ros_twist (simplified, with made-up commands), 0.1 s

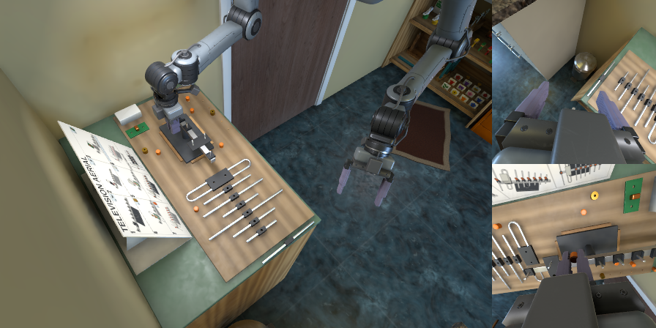R 415 -306 156, 0 0 -100, -39 -92 0, 15. L 372 297 207, 63 11 -76, 17 -98 0, 94. Base. Camera 881 197 967, -48 -24 -84, -50 87 4

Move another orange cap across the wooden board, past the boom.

right_twist: {linear: {x: -0.215, y: 0.083, z: 0.019}, angular: {x: 0.00, y: 0.00, z: 0.00}}
right_gripper: {position: 0.000}
left_twist: {linear: {x: 0.000, y: 0.000, z: 0.000}, angular: {x: 0.00, y: 0.00, z: 0.00}}
left_gripper: {position: 0.094}
cmd_vel: {linear: {x: 0.000, y: 0.000}, angular: {z: 0.00}}
